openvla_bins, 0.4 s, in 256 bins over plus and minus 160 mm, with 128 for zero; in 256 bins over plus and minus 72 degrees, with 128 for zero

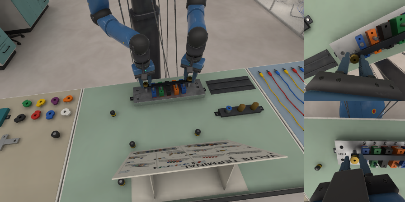R -32 -87 773, 7 60 80, 95 -28 13, 31. L 191 -115 773, 7 59 80, -86 -37 35, 31. Base. Camera 659, -7 -59 -80

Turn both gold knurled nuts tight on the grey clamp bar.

128 128 128 127 121 119 34 128 128 128 127 121 118 34 128 128 128
